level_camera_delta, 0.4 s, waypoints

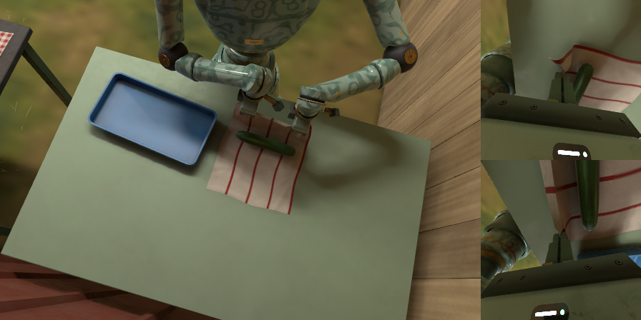R 98 1168 529, 0 100 1, -30 1 -95, 2. L 251 1168 474, 0 100 0, -30 0 -95, 2. Base. Camera 1250, 5 95 29, 100 -6 0

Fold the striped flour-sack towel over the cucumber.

R477495424500500500498 L476494423500500500498 B500500501
